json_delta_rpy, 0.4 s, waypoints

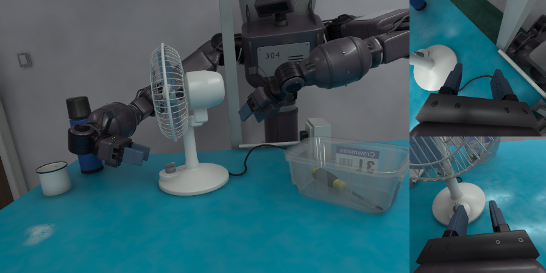R 743 -438 863, 0 95 -32, 99 4 12, 44. L 540 -138 908, -40 -64 -65, -67 69 -27, 58. Camera 1473 -136 1113, -95 -16 -27, -14 98 -11

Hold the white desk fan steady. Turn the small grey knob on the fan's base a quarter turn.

{"right": {"position": {"x": -17.0, "y": 2.8, "z": -8.9}, "rotation": {"roll": 0.8, "pitch": 2.5, "yaw": 1.0}}, "left": {"position": {"x": 19.7, "y": -28.6, "z": -5.1}, "rotation": {"roll": -7.0, "pitch": 7.5, "yaw": 24.1}}}
